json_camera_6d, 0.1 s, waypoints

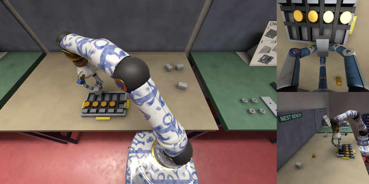R -240 -38 587, 15 64 76, -88 -26 39, 31, tips 0 -25 146, 22 12 146, -18 10 145. Base. Head 0 55. Camera 1416, 0 -57 -82
{"arm": {"position": [-0.240, -0.038, 0.587], "rotation": [-0.450, 0.724, -0.523, -0.881, -0.264, 0.392], "gripper": 0.031, "thumb": [0.000, -0.025, 0.146], "index": [0.022, 0.012, 0.146], "middle": [-0.018, 0.010, 0.145]}, "base": [0.000, 0.000, 0.000], "head": [0.001, 0.961]}

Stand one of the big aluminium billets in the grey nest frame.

{"arm": {"position": [-0.278, -0.024, 0.587], "rotation": [-0.481, 0.711, -0.514, -0.865, -0.289, 0.410], "gripper": 0.017, "thumb": [0.000, -0.013, 0.141], "index": [0.010, 0.000, 0.140], "middle": [-0.012, 0.006, 0.142]}, "base": [0.000, 0.000, 0.000], "head": [-0.002, 0.960]}
